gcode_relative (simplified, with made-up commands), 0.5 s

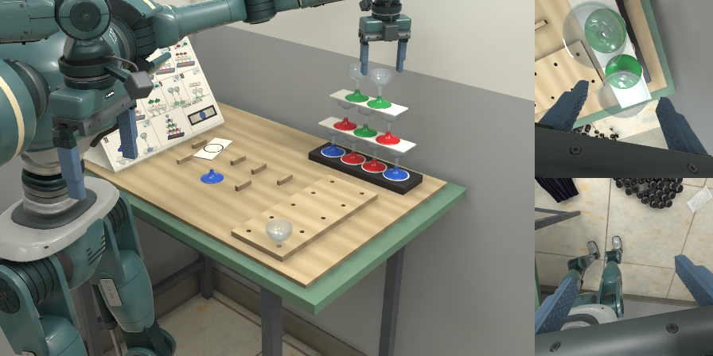R 319 -267 416, 0 0 -100, 0 -100 0, 110. L 498 589 300, 0 0 -100, 84 55 0, 77. Base. Camera 804 -887 807, -33 81 -48, 93 37 -1

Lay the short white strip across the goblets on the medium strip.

T2 G91 G1 X-88.7 Y8.3 Z37.2 A-0.3 B-0.1 C-6.8 S80.0
